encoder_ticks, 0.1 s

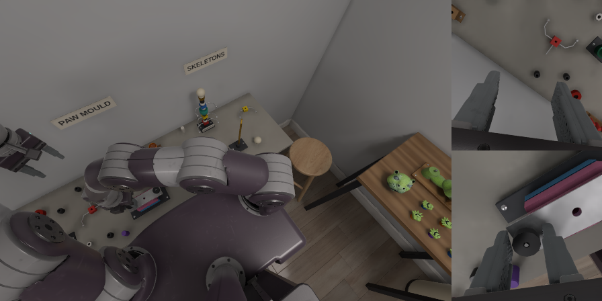R joints -56 62 25 58 0 35 -105, 331 215 77, 0 0 -100, -33 -94 0, 35. L joints 15 27 6 97 1 49 13, 466 299 338, 1 -1 -100, -48 88 -1, 58. Torso joints 833. Base. Camera -5 -30 888, 37 -24 -90, -53 -85 0
1409,2758,2330,2707,2049,2444,859,35,2221,2360,2113,3155,2056,2608,2197,58,833,0,0,2048

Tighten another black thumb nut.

1409,2754,2333,2711,2049,2436,865,0,2221,2360,2113,3155,2056,2608,2197,58,833,0,0,2048
